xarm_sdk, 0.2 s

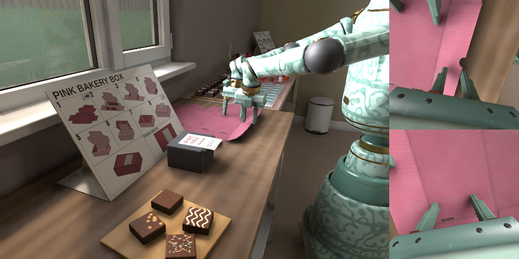R 594 -25 17, 8 25 -97, 96 -29 0, 70. L 521 102 44, -3 -18 -98, -97 23 -1, 30. Base. Camera 532 1109 425, 19 -90 -39, -98 -20 0
right.set_servo_cartesian([593.8, -25.4, 17.0, -180.0, -15.2, 73.0])
right.set_gripper_position(542)
left.set_servo_cartesian([520.5, 102.4, 43.6, -179.2, -10.3, -103.2])
left.set_gripper_position(235)
base.move(0.0, 0.0, 0.0)

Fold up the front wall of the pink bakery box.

right.set_servo_cartesian([592.7, -26.0, 8.9, -179.6, -14.8, 72.9])
right.set_gripper_position(544)
left.set_servo_cartesian([528.6, 103.7, 49.1, -171.9, -10.1, -106.5])
left.set_gripper_position(263)
base.move(0.1, 0.0, 0.0)
